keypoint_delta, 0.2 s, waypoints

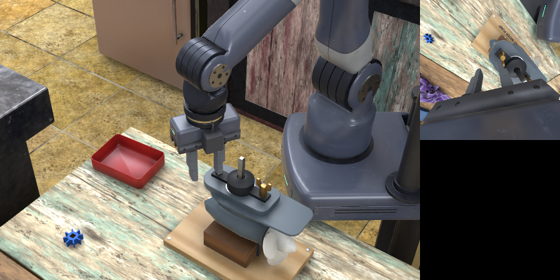R -8 767 811, 1 100 0, 93 -1 37, 36. Camera 1790, 0 65 76, 100 0 0

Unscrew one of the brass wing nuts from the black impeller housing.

R514500505498500498506500502
